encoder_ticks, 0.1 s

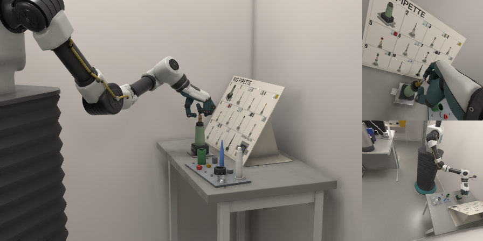R joints 33 8 70 -26 -75 64, 600 -383 141, 16 0 -99, 45 -89 7, 14, tips 17 26 106, 17 68 108, 6 43 73, -10 41 63, -22 40 56. Torso joints 388. Base. Camera -945 -1038 468, 89 42 -20, 43 -90 -1
2425,2135,2842,1755,1193,2775,14,17,26,106,17,68,108,6,43,73,-10,41,63,-22,40,56,388,0,0,2048

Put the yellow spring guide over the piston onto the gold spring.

2372,2169,2940,1783,1138,2794,14,17,27,106,17,67,108,6,44,74,-10,40,66,-21,39,60,388,0,0,2048
